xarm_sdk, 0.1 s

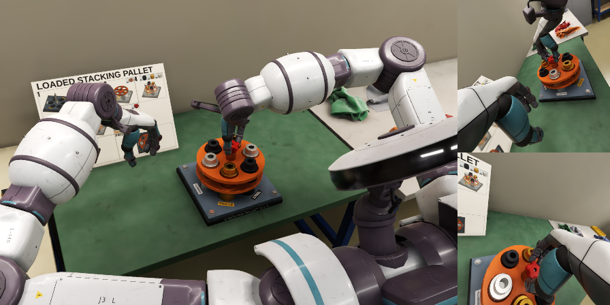R 680 64 179, 0 1 -100, 77 -64 0, 35, tips 23 28 152, 34 85 155, 9 83 154. L 691 332 193, 0 -1 -100, -57 82 -1, 47, tips 22 -25 153, 34 -91 154, 9 -92 155. Base. Camera -185 485 921, 70 -34 -63, -37 -92 8
right.set_servo_cartesian([679.7, 64.1, 179.2, -179.9, -0.6, 50.2])
right.set_gripper_position(253)
right.move_thumb(22.5, 28.3, 152.1)
right.move_index(33.8, 85.1, 154.8)
right.move_middle(8.7, 83.3, 153.9)
left.set_servo_cartesian([691.2, 331.9, 192.7, -179.6, -0.3, -145.5])
left.set_gripper_position(333)
left.move_thumb(21.7, -24.6, 153.2)
left.move_index(33.7, -91.4, 154.3)
left.move_middle(9.1, -91.7, 154.7)
base.move(0.0, 0.0, 0.0)

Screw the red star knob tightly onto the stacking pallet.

right.set_servo_cartesian([677.4, 65.4, 179.2, -180.3, -0.3, 37.7])
right.set_gripper_position(146)
right.move_thumb(23.8, 55.6, 145.3)
right.move_index(31.2, 62.0, 148.8)
right.move_middle(7.8, 64.4, 147.8)
left.set_servo_cartesian([690.4, 331.2, 193.7, -179.5, -0.3, -145.5])
left.set_gripper_position(335)
left.move_thumb(21.8, -23.9, 153.3)
left.move_index(33.3, -91.2, 154.3)
left.move_middle(9.1, -91.7, 154.8)
base.move(0.2, 0.0, 0.0)
